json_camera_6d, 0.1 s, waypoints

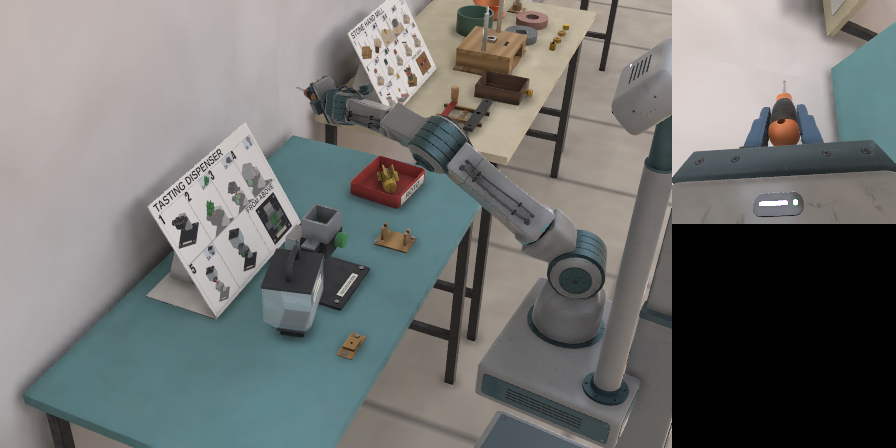R -51 -332 2296, -35 -26 90, 40 82 40, 33. Base. Camera 2092, 0 -82 -57
{"arm": {"position": [-0.051, -0.332, 2.296], "rotation": [0.843, -0.504, 0.187, 0.404, 0.824, 0.398], "gripper": 0.033}, "base": [0.000, 0.000, 0.000]}

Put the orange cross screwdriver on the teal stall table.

{"arm": {"position": [-0.073, -0.305, 2.309], "rotation": [0.524, -0.839, 0.148, 0.668, 0.513, 0.539], "gripper": 0.029}, "base": [0.000, 0.000, 0.000]}
